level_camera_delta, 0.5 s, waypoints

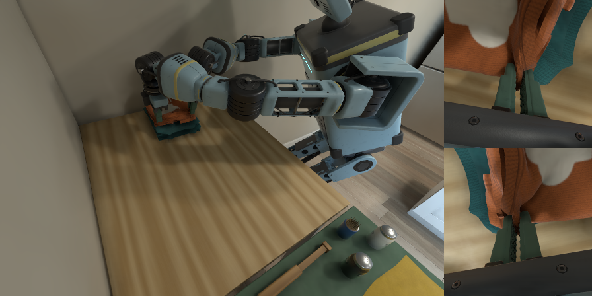R -89 461 712, -18 98 3, -52 -12 84, 6. L -207 463 647, -6 99 11, 52 13 -84, 7. Base. Camera 536, 5 68 73, 100 -8 0

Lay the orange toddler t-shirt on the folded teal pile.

R501501498500501499538 L501502497500500500515 B500500500
